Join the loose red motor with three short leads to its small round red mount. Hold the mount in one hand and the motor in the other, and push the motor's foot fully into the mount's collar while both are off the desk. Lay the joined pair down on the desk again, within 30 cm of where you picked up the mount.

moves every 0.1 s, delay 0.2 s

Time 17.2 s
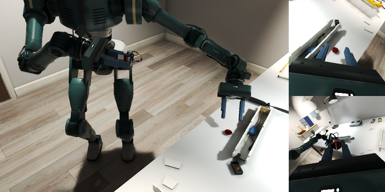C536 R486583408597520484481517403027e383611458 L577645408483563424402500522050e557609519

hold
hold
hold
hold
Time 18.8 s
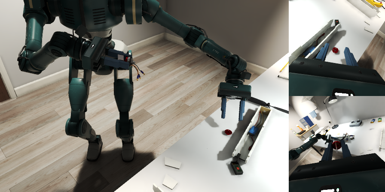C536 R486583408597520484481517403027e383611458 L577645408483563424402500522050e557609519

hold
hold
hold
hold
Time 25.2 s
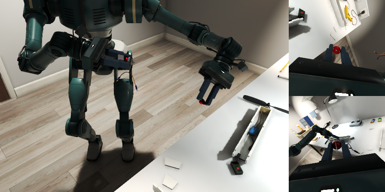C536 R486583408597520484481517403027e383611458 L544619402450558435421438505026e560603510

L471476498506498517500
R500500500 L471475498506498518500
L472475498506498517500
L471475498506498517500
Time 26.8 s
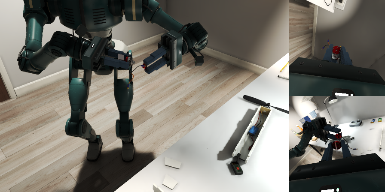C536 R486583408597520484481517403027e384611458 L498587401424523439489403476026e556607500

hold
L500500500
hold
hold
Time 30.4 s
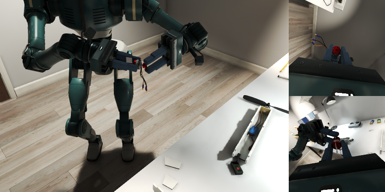C536 R493583404597518482478517404027e389608458 L498586401424523439490403477026e555607500

R503502500498502489500
R503502500498502490500 L500501501
R503501499
R503500499499501498500
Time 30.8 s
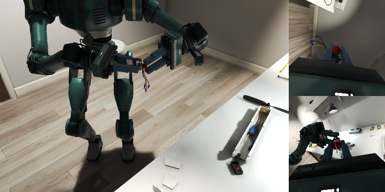C536 R494584404598503479478517404027e390615462 L498587401424523439489403476026e555607500

R502500499
L498500501
hold
hold
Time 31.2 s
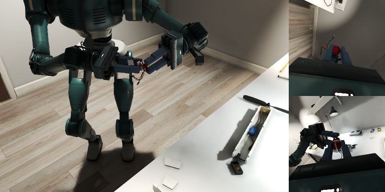C536 R494584404598500478478517404027e391616464 L499587401425524439489404476026e556606500

hold
hold
R500500500e503503503
R498501500e501503503
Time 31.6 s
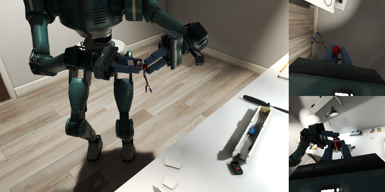C536 R494584404598500478478517404027e391616464 L499587401425524439489403476026e556606500

R497500501
R497500500
hold
R498501500
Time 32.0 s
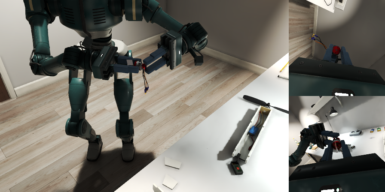C536 R494584405597500478478517404027e391617464 L498587401424524439489403476026e555606500

hold
hold
hold
hold
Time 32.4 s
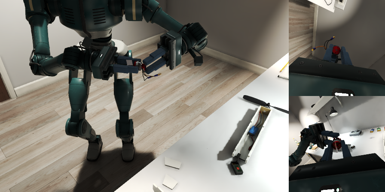C536 R493584405598500478478517404027e391617465 L498587401424524439489404476026e555607500

hold
hold
hold
hold
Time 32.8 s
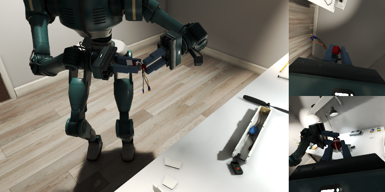C536 R493584405598500478478517404027e391617465 L498587401424524439489404476026e555607500

hold
hold
hold
hold
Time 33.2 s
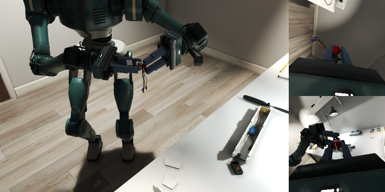C536 R493584405598500478478517404027e391617465 L498587401424524439489404476026e555607500

hold
hold
hold
hold
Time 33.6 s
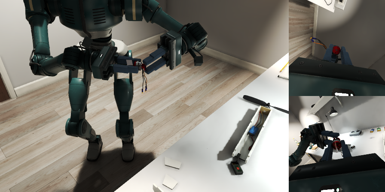C536 R493584405598500478478517404027e391617465 L498587401424524439489404476026e555607500

hold
R499500500500500500529
hold
hold
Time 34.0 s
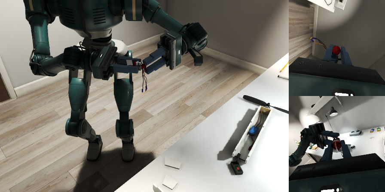C536 R493584405598500478478517404027e391617465 L498587401424524439489404476026e555607500

hold
hold
hold
R498500500
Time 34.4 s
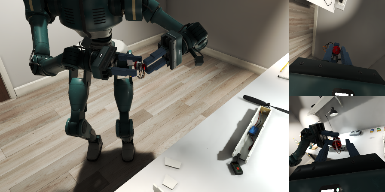C536 R493584405597500478478517404056e391617465 L498587401424524439489404476026e556606500

R494500501
R490500502
R487500503
R484500504 L502501500501499500500
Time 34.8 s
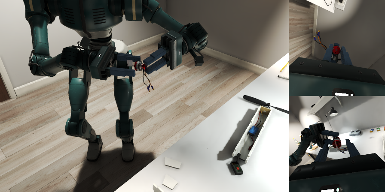C536 R492585405597500478478517404056e390618465 L498587401424524439489403476026e555607500

R481501504 L506506498504497502500
R479500505 L511510496507494503500
R476500505 L516516495510491504500
R476500506 L519520494512490505500
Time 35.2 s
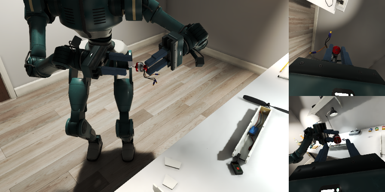C536 R484585407597500478478517404056e384620466 L500588401426525438491404472026e556606501

R477501506 L521521494514489506500
R480500505 L522521494514489506500
R482500504 L522522495514489506500
R485500503 L522522495514489506500
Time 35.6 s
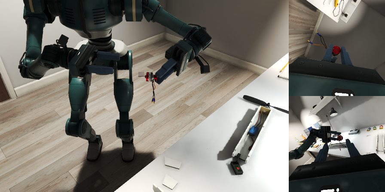C536 R474585409597500478478517404056e376623468 L508596398434531432504411455026e558604505

R488500503 L521522494514488506500
R491500502 L521522494514488506500
R495500501 L522522495514489506500
L522521495514489506500
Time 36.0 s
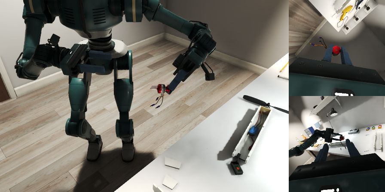C536 R468585410597500478478517404056e371625469 L517606396442540429520423440026e560601507

L521522495514489506500
L521522495513489506500e500499497
L522521495513489506500e499501495
R500500500 L521522496514488506500
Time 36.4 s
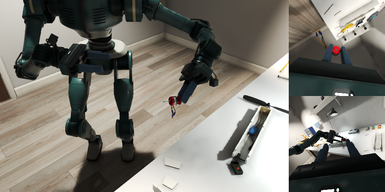C536 R468585410597500478478517404056e370625470 L526615394450550429537439430026e561598507

L521521496514488506500
L521522496514489506500
L521521495514489506500
L521522496514489506500
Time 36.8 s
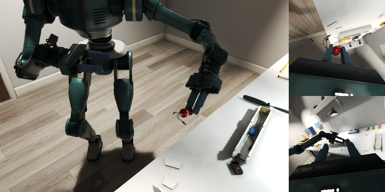C536 R468585411598500478478517404056e370625470 L536625392457560432554457428026e561598505

L522522497514489506500
L521522496514489506500
L520522496514489505500
L521522497513489505500
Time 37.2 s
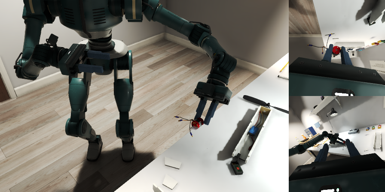C536 R468585410597500478478517404056e370625470 L545634391461569439569478431026e559599500

L520526497513489505500
L516530497511491504500
L509532498506494503500
L504529499
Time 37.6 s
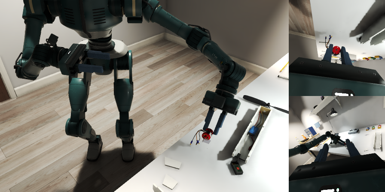C536 R468585411597500478478517404056e370625470 L553644389464577448580496440026e556601492

L501522500501499500500
L501515500
L500511499
L500509500
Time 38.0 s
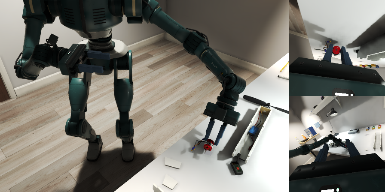C536 R468585410598500478478517404056e370625470 L555655389465579449582500443026e552604489

L500505500
hold
hold
hold
